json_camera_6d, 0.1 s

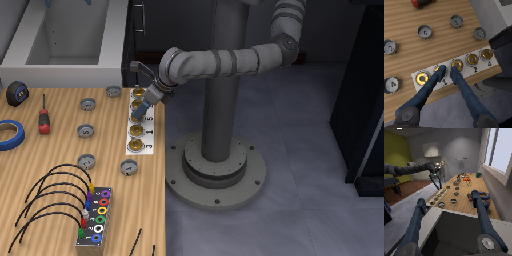R -423 -437 1584, 39 68 -62, -91 17 -39, 124. L -159 -48 1404, -49 46 74, 44 -60 67, 13. Camera 983, 4 -74 -67
{"right": {"position": [-0.423, -0.437, 1.584], "rotation": [0.157, -0.713, -0.683, -0.907, 0.169, -0.386], "gripper": 0.124}, "left": {"position": [-0.159, -0.048, 1.404], "rotation": [-0.752, -0.654, -0.086, 0.444, -0.598, 0.667], "gripper": 0.013}}

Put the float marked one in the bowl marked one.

{"right": {"position": [-0.423, -0.437, 1.584], "rotation": [0.157, -0.714, -0.683, -0.907, 0.169, -0.386], "gripper": 0.124}, "left": {"position": [-0.165, -0.044, 1.407], "rotation": [-0.755, -0.652, -0.073, 0.446, -0.592, 0.671], "gripper": 0.013}}
